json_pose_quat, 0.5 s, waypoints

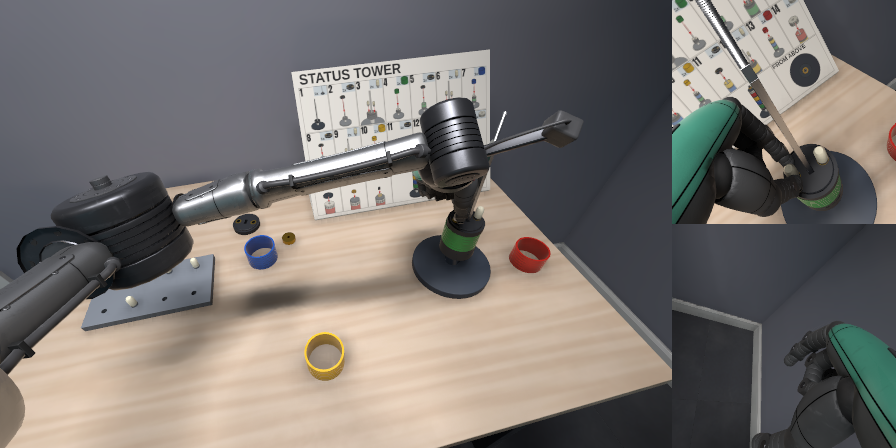R 536 -668 966, 0 0 -100, 100 1 0, 49, tips 15 3 124, 15 90 125, 6 44 74, -10 41 66, -22 39 59. L 554 -84 908, 5 -28 -96, -99 -15 -1, 1, tips 15 -35 124, 16 -57 126, 6 -45 65, -10 -41 58, -21 -41 52. Base. Head 12 35. Camera 162 18 1251, 68 17 -71, 20 -98 -4
{"right": {"position": [0.536, -0.668, 0.966], "rotation": [0.000, 0.705, 0.709, -0.001], "gripper": 0.049, "thumb": [0.015, 0.003, 0.124], "index": [0.015, 0.090, 0.125], "middle": [0.006, 0.044, 0.074], "ring": [-0.010, 0.041, 0.066], "little": [-0.022, 0.039, 0.059]}, "left": {"position": [0.554, -0.084, 0.908], "rotation": [0.092, 0.751, -0.644, 0.113], "gripper": 0.001, "thumb": [0.015, -0.035, 0.124], "index": [0.016, -0.057, 0.126], "middle": [0.006, -0.045, 0.065], "ring": [-0.010, -0.041, 0.058], "little": [-0.021, -0.041, 0.052]}, "base": [0.000, 0.000, 0.000], "head": [0.207, 0.618]}

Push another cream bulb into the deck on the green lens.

{"right": {"ring": [-0.010, 0.041, 0.065], "little": [-0.021, 0.039, 0.059]}, "left": {"position": [0.553, -0.085, 0.900], "gripper": 0.000, "thumb": [0.019, -0.059, 0.114], "index": [0.021, -0.031, 0.114], "middle": [0.006, -0.045, 0.062], "ring": [-0.010, -0.043, 0.056], "little": [-0.021, -0.042, 0.051]}}
